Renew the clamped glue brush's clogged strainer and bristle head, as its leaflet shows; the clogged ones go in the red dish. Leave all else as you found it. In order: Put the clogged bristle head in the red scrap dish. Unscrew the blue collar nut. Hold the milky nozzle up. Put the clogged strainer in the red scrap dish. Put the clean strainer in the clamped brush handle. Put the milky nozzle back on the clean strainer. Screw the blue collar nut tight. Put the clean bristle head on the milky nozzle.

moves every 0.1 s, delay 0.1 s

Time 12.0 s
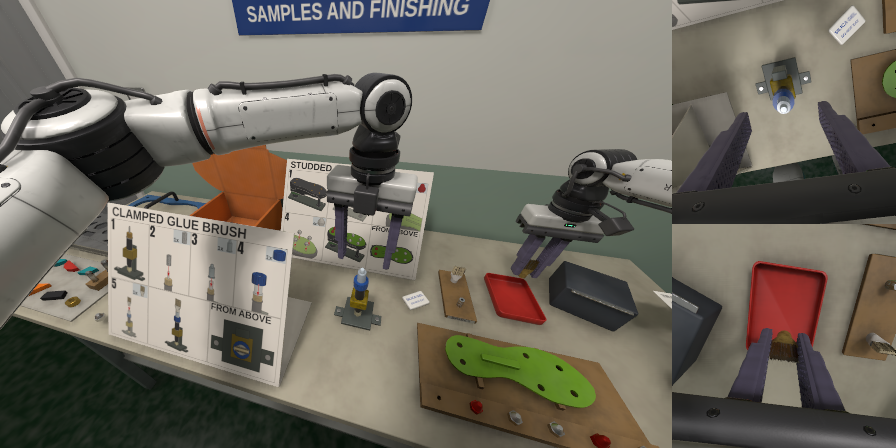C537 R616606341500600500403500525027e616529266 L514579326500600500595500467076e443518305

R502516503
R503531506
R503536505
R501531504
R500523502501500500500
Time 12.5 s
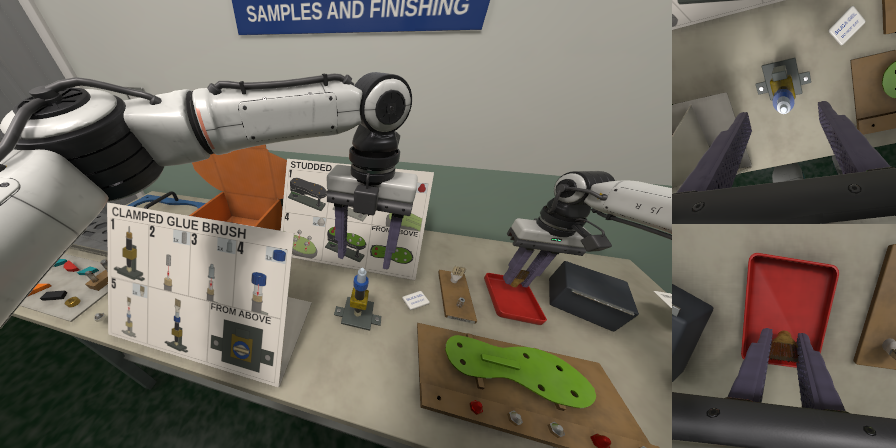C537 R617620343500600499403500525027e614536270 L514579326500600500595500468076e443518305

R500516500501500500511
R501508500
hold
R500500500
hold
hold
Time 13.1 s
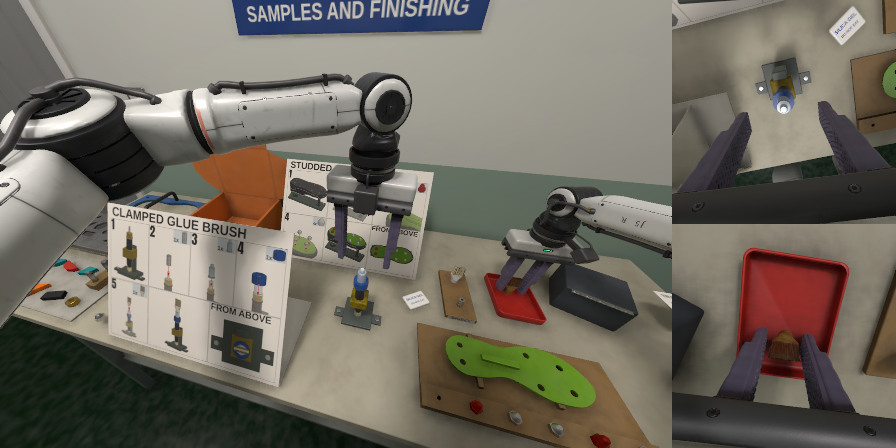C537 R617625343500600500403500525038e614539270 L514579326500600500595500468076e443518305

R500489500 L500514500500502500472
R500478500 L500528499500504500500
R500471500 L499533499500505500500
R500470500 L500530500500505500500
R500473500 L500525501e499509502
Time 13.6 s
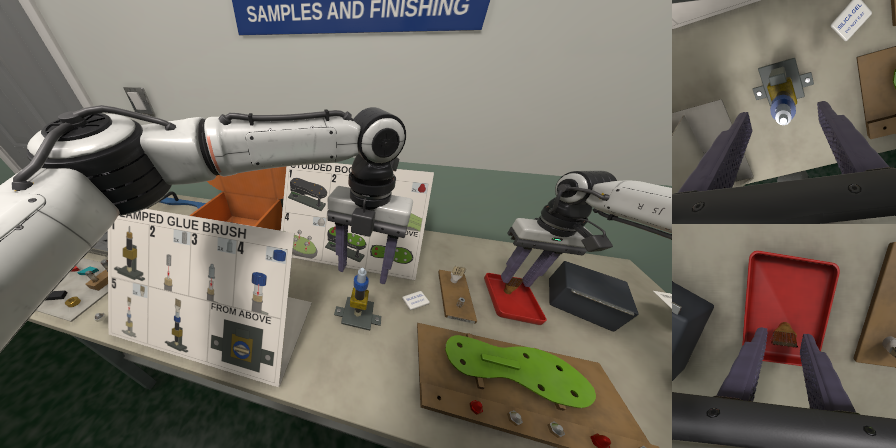C537 R617613343500600501403500525038e615534268 L514592326500600499592500461052e442525307

R500480500 L500519500
R499489500 L500510500
hold
hold
L500500500501500500460
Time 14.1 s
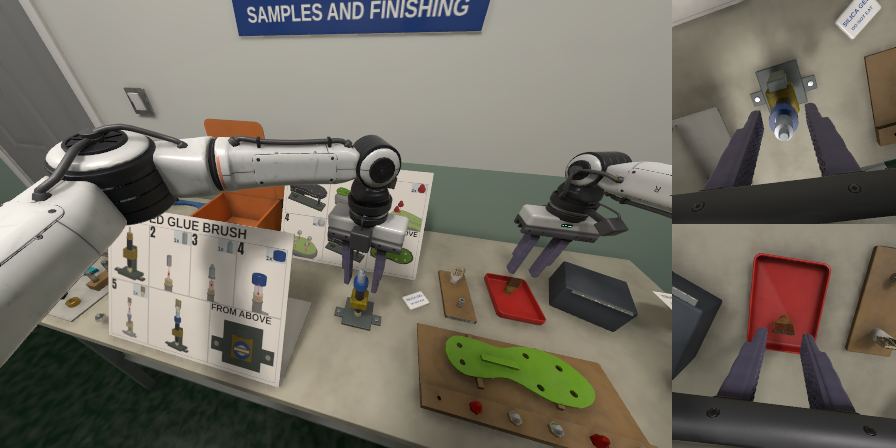C537 R617608343500600500403500525038e615531268 L514598326500600499592500461048e442527307

L500500500501500500460
L500500500500500500460
L500499500500500500465
hold
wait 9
L501499499500476500500
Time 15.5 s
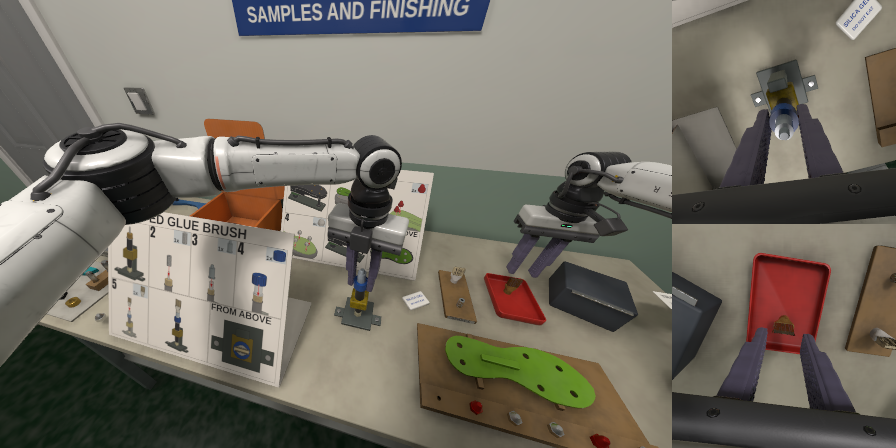C537 R617608343500600500403500525038e615531268 L514598326500600500592500461030e442527307

L501498499500451500500e501495499
L501498499500442500500
L501498499500442500500e501492498
L501498499500442500500
L501498499500442500500e501492498
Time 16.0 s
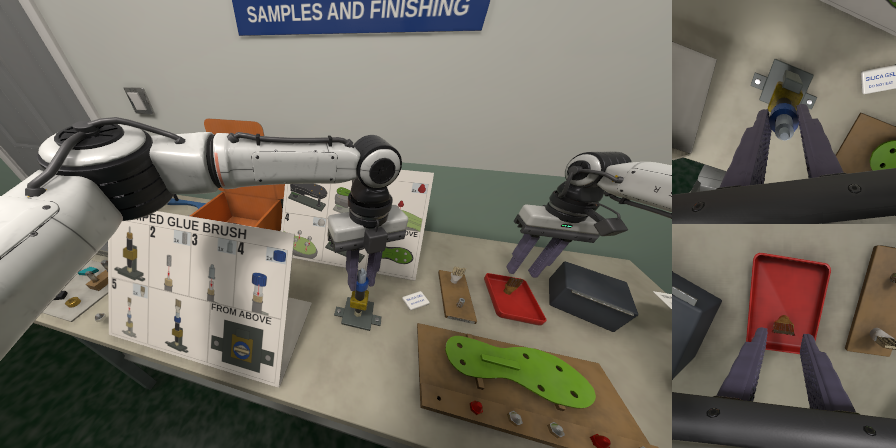C537 R617608343500600500403500525038e615531268 L514598326500600500588500548030e442524306

L501498499500442500500
L501498499500442500500e502491498
L501498500500442500500
L502498500500443500500e502491497
L502498500500443500500
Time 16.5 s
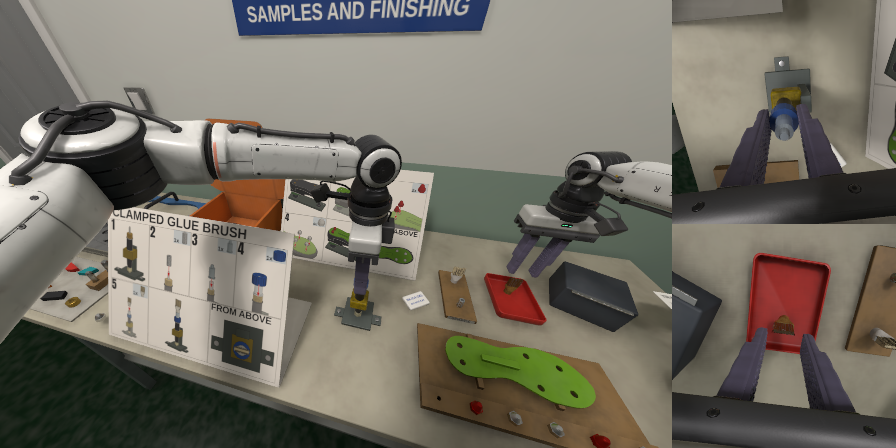C537 R617608343500600500403500525038e615531268 L514598326500600500497500600030e443520305

L501498500500442500500e502490497
L501498500500442500500
L501498500500443500500e503488496
L501498500500443500500
L501498500500442501500
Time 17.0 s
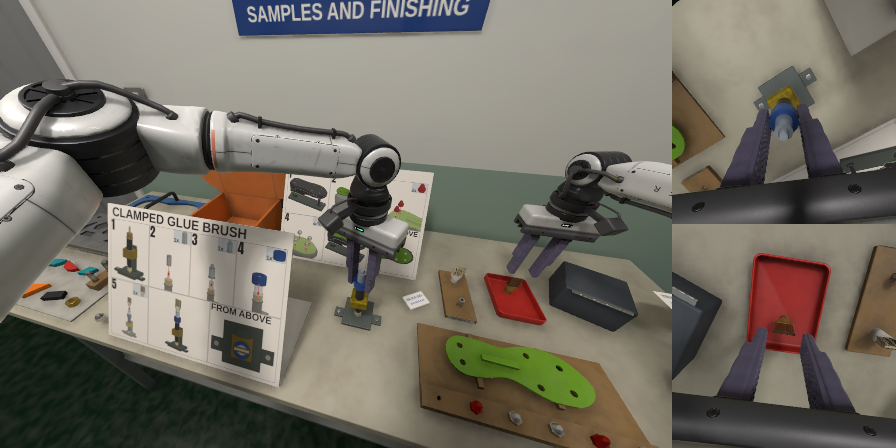C537 R617608343500600500403500525038e615531268 L514598326500600500410500543030e444515303

L501498500500442501500e506488495
L501498500500442501500
L501498500500443501500
L501498500500443500500e507487494
L501498500500442500500
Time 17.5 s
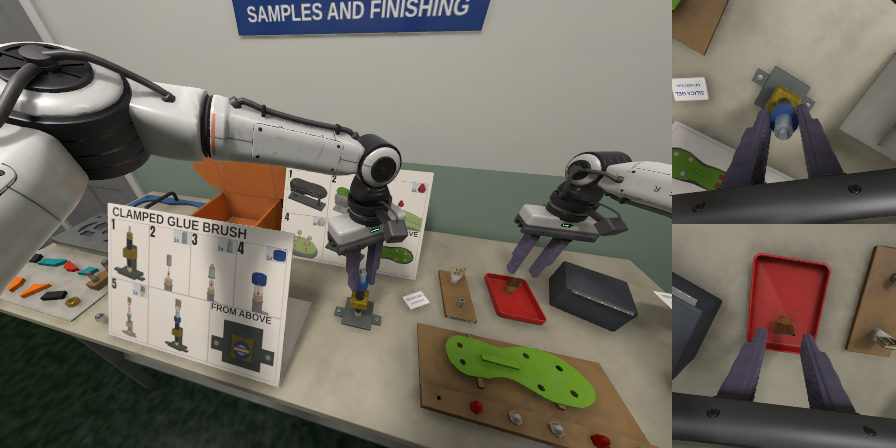C537 R617608343500600500403500525038e615531268 L514597326500600500420500440030e447509301

L501498500500446501510
L501498500500467500509e506491495
L501498500500489500500
hold
hold
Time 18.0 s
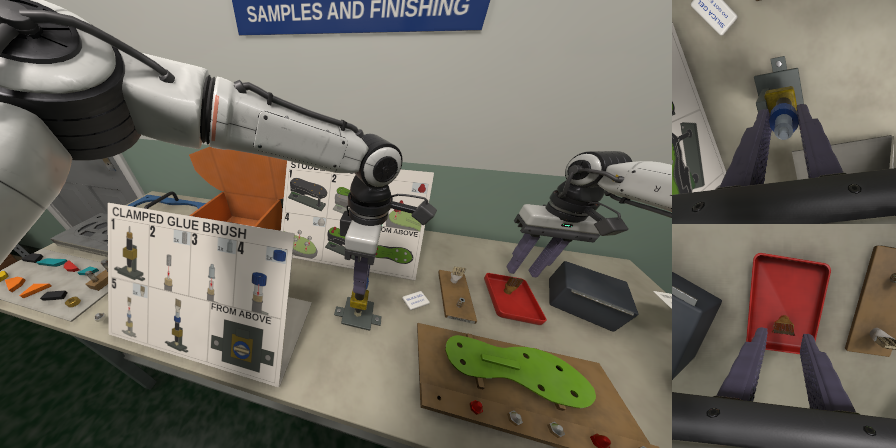C537 R617608343500600500403500525038e615531268 L515597326500600500471500404039e449505299

hold
L499501500500504500506
L499501500500524500500
L499501500500546500500
L499500500500556500500e494511506
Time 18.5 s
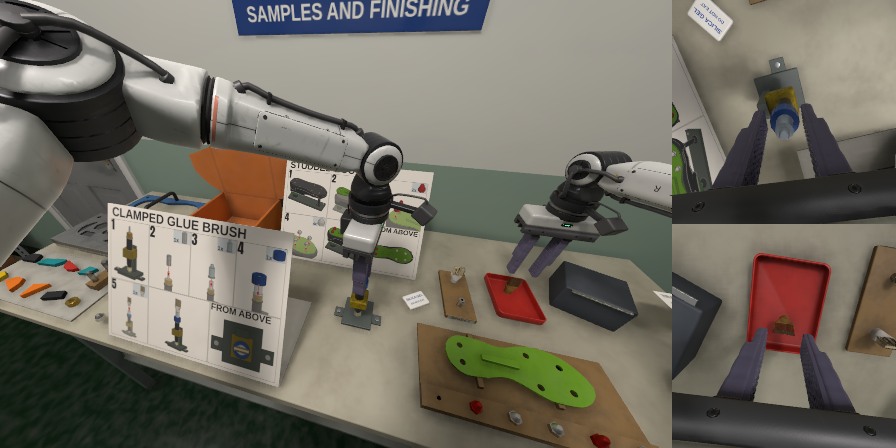C537 R617608343500600500403500525038e615531268 L515597326500600500439500421040e447508301

L500500500500557500500
L501500500500557500500
L500500500500557500500e498511505
L499500500500558500500
L500500500500558500500e498508503
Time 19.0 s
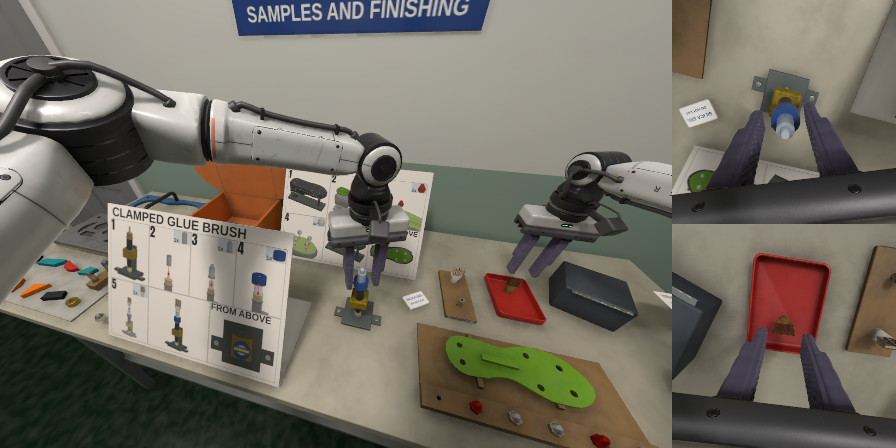C537 R617608343500600500403500525038e615531268 L515597326500600500400500507045e444514303

L500501500500557500500
L500500500500557500500
L499500500500557500500e498509503
L500500500501557500500
L500500500501558500500e499507502
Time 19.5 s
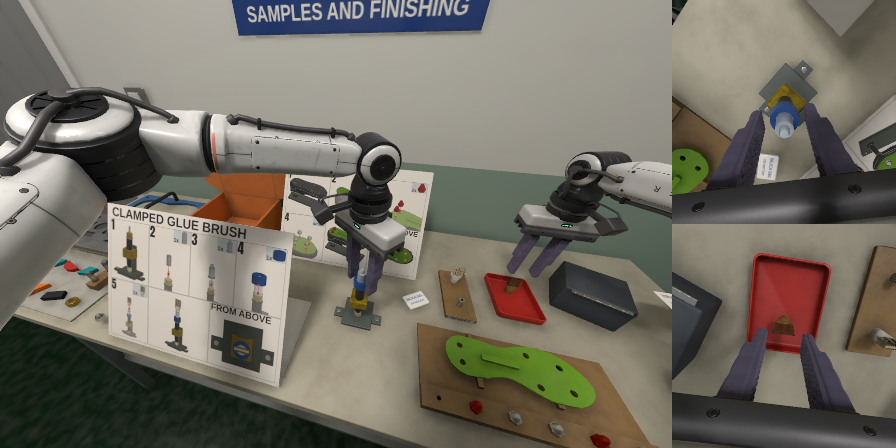C537 R617608343500600500403500525038e615531268 L514597326500600499460501592045e443519305

L500500500500558500500
L500500500500557500500e499507502
L500500500500557500500
L500500500500558500500e500507502
L500501500500558500500
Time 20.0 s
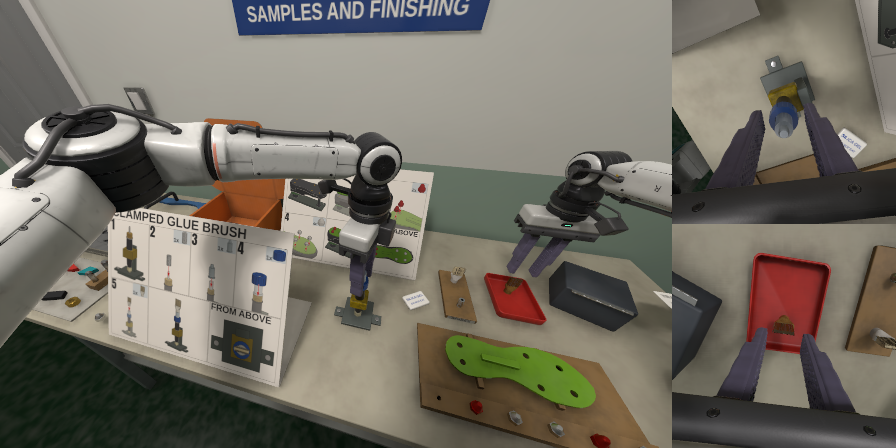C537 R617608343500600500403500525038e615531268 L514597326500600499564501577045e442524306

L501500500500557499500e499505501
L500500500500557500500
L500500500501557500500
L500500500500553499460e499504501
L500500500500533500460
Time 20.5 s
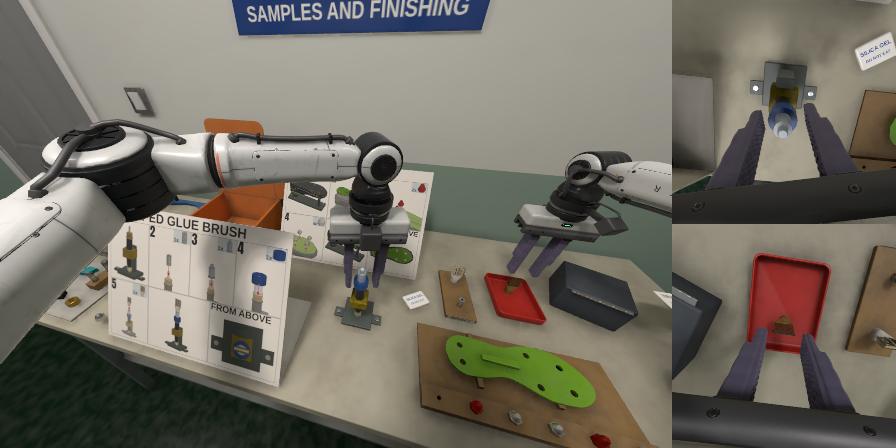C537 R617608343500600500403500525038e615531268 L515597326500600500598500479045e442527307

L500500500500512500460
L500500500500502500460
L501500499500500500490
L501500500500499500490
L501500500500499499490
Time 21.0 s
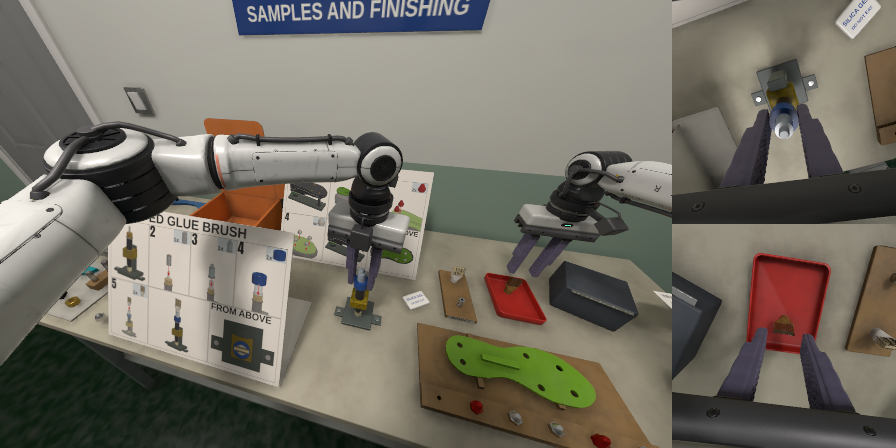C537 R617608343500600500403500525038e615531268 L514597326499600500592501460030e442527307

hold
hold
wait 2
L501500500500476500500
L501500500500452500500e501495499
L501500499500443500500
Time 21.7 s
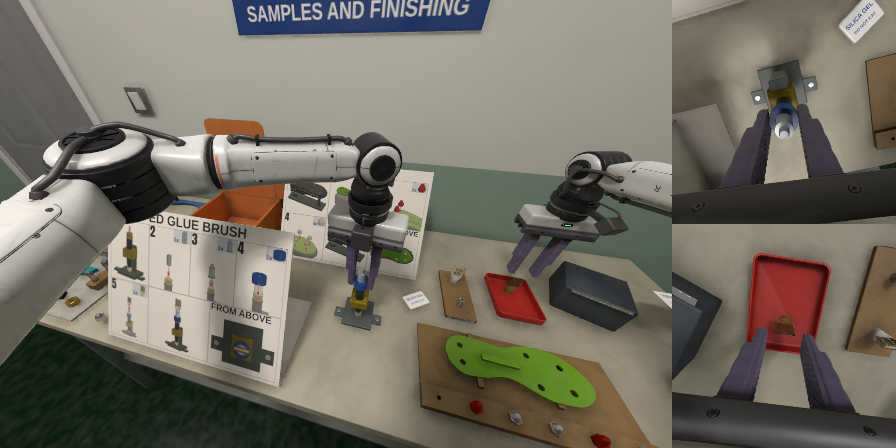C537 R617608343500600500403500525038e615531268 L514597326500600500599500484030e442526307

L501500499500442500500e502494499
L501500499500442500500
L501500500500442500500e501492498
L501500500500442500500
L501500500500442500500e502492498
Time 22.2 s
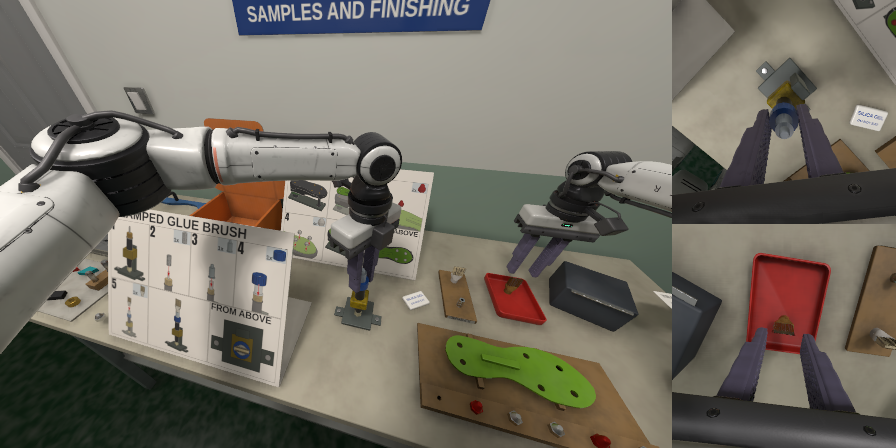C537 R617608343500600500403500525038e615531268 L514597326500600500559500581030e442522306

L501500500500443500500
R501500500 L501500500500443500500e502492498
L501500500500442500500
L501500500500442500500e503491497
L501500500500443500500
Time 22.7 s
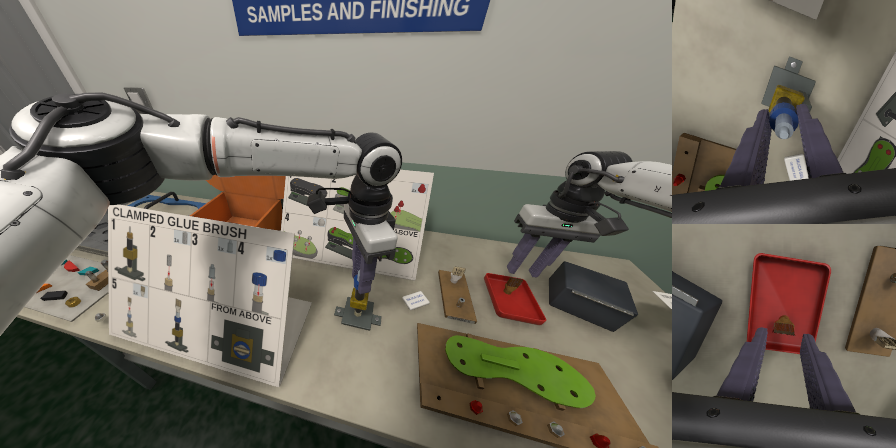C537 R617608343500600500403500525038e615531268 L514597326500600500455500589030e443518305

L501500500500443500500e503490497
L501500500500442500500
L501500500500442500500e504490496
L501500500500443500500
L501500500500443500500e504489495
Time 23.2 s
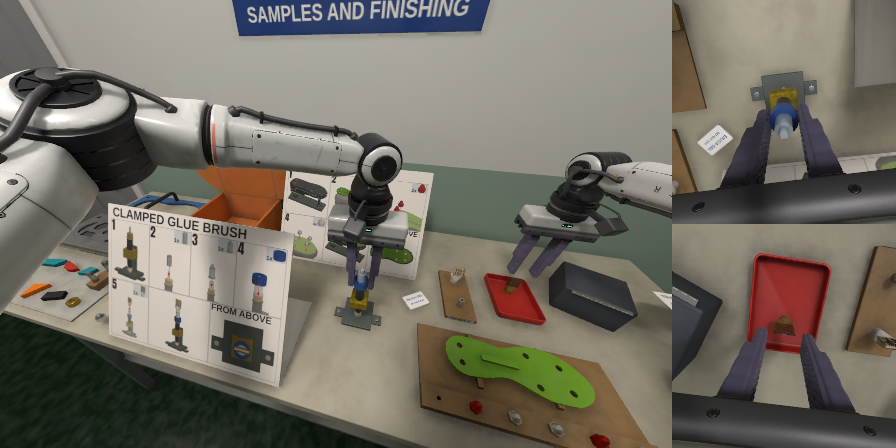C537 R617608343500600500403500525038e615531268 L514597326500600500400500501030e445513303

L501500500500442500500
L501500500500442500500e505487494
L501500500500443500500
L501500500500447500510
L501500500500467500509
